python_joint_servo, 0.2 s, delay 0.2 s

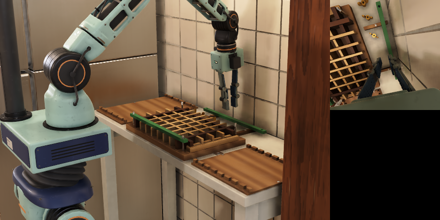R joints 8 43 20 83 -17 51 -74, 625 55 87, 9 1 -100, 100 0 9, 25. Torso joints 424. Base. Camera -465 -1295 590, 50 81 -29, 85 -53 -3
arm.servo_j([0.137, 0.755, 0.348, 1.455, -0.302, 0.886, -1.284])
arm.gripper.move(0.025)
torso.move(0.424)
base.move(0.000, 0.000, 0.000)

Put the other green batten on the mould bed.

arm.servo_j([0.119, 0.838, 0.332, 1.374, -0.323, 0.861, -1.285])
